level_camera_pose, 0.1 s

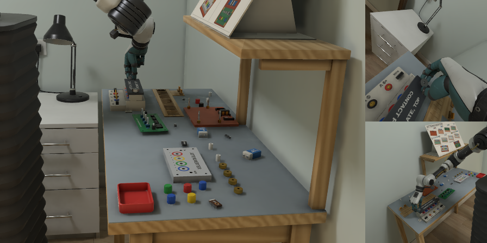R -177 395 1771, 0 100 -1, -35 1 94, 14, tips 10 31 124, 25 60 125, 6 61 125, -10 42 58, -22 40 53. Base. Camera 474, 1 31 95, 100 -4 0
R456599693500600499465501594014t500500500i500500500m500500500r500500500l500500500 B500500500

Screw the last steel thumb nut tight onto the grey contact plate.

R456599693500600500498500600000t513522493i497489496m499491496r500501499l501501499
